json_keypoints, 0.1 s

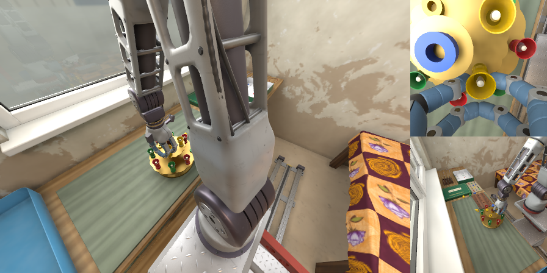R 603 -61 172, -1 0 -100, -98 -17 1, 17, tips 18 -14 145, 18 19 146, -18 5 141, -18 -4 141. Base. Head -53 45. Camera 251 125 623, 43 -56 -71, -80 -60 0
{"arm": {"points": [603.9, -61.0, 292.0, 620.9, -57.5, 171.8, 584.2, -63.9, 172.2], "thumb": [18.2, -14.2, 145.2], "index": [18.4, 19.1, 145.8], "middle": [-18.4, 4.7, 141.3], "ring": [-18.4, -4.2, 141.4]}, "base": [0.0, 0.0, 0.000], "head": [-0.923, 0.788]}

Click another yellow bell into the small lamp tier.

{"arm": {"points": [604.0, -61.3, 280.5, 613.7, -58.7, 160.4, 591.6, -62.6, 160.6], "thumb": [18.3, 23.7, 119.9], "index": [18.4, -35.2, 103.4], "middle": [-18.4, -33.7, 109.6], "ring": [-18.4, 33.6, 108.6]}, "base": [0.0, 0.2, 0.000]}
